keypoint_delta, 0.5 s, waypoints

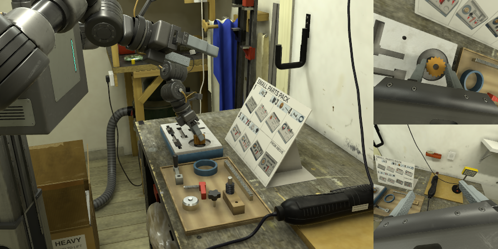R 15 189 843, 84 43 33, 48 -34 -81, 110. L 21 645 1457, 44 90 -1, 30 -15 -94, 45. Camera 722, -2 38 93, 100 4 0

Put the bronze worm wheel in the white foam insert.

R500500500499499500499499500 L499501500499501511504499492
